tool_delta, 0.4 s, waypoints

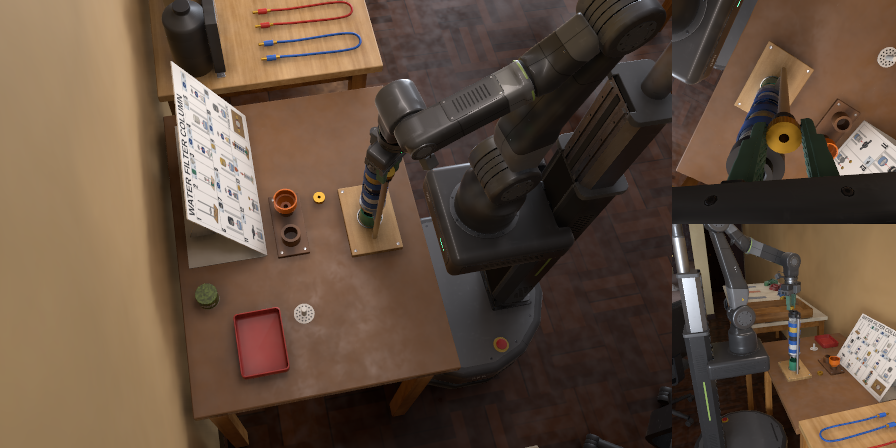R 141 1156 671, 0 100 0, -67 0 -74, 29. Base. Camera 1499, 3 90 43, 100 -3 0

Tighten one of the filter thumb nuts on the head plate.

R499500500500500597491 B500500500
